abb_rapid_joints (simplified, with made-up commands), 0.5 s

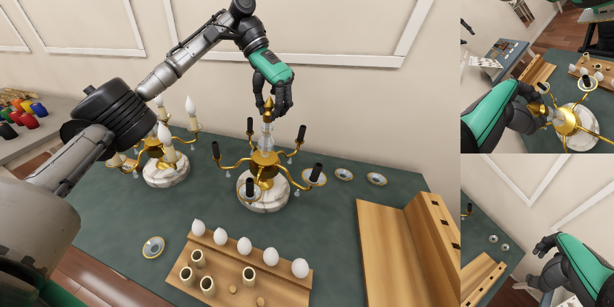R joints 138 61 -94 84 98 -86 13, 541 -330 466, 1 0 -100, 98 20 1, 41, tips 15 19 124, 23 75 125, 6 75 125, -10 40 66, -22 39 60. L joints 97 25 -61 56 111 -105 -73, 563 117 300, -1 -1 -100, 39 92 -1, 20, tips 16 -29 124, 25 -64 125, 6 -63 125, -10 -41 58, -21 -41 53. Torso joints 220. Base. Head 23 32. Camera 151 35 519, 69 33 -64, 38 -92 -6
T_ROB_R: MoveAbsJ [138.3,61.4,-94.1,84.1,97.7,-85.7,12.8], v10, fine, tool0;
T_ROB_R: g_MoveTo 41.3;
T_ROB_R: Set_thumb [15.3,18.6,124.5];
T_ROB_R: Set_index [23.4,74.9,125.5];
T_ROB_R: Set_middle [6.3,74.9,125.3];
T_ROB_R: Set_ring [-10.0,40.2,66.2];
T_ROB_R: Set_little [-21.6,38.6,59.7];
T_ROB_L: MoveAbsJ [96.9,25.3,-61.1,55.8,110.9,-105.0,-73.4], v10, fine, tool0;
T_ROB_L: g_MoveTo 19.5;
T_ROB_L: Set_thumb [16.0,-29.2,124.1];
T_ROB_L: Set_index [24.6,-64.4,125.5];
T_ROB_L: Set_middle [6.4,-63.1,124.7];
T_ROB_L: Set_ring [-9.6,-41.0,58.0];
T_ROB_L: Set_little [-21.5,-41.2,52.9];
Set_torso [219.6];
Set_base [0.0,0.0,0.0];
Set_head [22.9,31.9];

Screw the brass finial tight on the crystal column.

T_ROB_R: MoveAbsJ [138.3,61.5,-94.1,84.2,97.8,-85.7,12.9], v10, fine, tool0;
T_ROB_R: g_MoveTo 41.6;
T_ROB_R: Set_thumb [15.2,18.7,124.5];
T_ROB_R: Set_index [23.4,75.3,125.4];
T_ROB_R: Set_ring [-10.0,40.3,66.4];
T_ROB_R: Set_little [-21.4,38.6,59.7];
T_ROB_L: MoveAbsJ [97.4,24.7,-61.2,55.1,110.5,-106.0,-74.1], v10, fine, tool0;
T_ROB_L: g_MoveTo 4.5;
T_ROB_L: Set_thumb [15.8,-35.7,122.6];
T_ROB_L: Set_index [23.6,-60.3,124.4];
T_ROB_L: Set_middle [6.4,-61.1,123.7];
T_ROB_L: Set_ring [-9.6,-41.6,56.9];
T_ROB_L: Set_little [-21.4,-41.7,51.9];
Set_base [0.1,-0.1,0.0];
